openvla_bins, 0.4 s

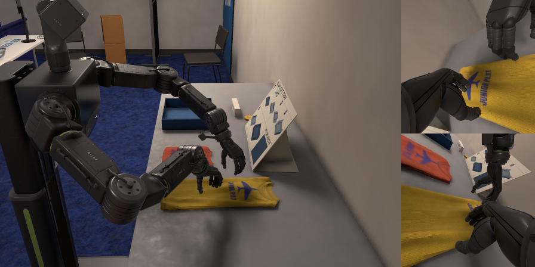R 20 187 1219, 0 89 46, 65 -35 68, 44, tips 13 11 104, 18 68 105, 4 68 105, -11 68 102, -23 70 91. L 114 135 1320, 0 89 46, -71 -33 62, 44, tips 13 -11 104, 17 -68 105, 3 -68 105, -10 -68 102, -23 -70 92. Base. Camera 808, 1 -89 -46

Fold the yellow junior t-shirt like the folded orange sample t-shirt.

146 137 134 128 168 148 139 128 128 128 128 128 128 128 128 128 128 128 128 128 128 128 105 135 140 129 92 108 141 128 128 128 128 128 128 128 128 128 128 128 128 128 128 128 128 128 128
